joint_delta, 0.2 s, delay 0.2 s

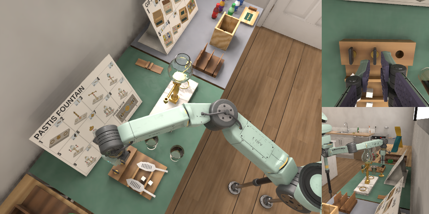R joints 25 105 -90 67 -76 95 50, 845 95 103, 0 0 -100, -14 -99 0, 16. Torso joints 618. Base. Camera 668 232 961, 11 -42 -90, -94 -34 4

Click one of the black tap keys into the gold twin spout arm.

R505489494512493488505500 B500500500
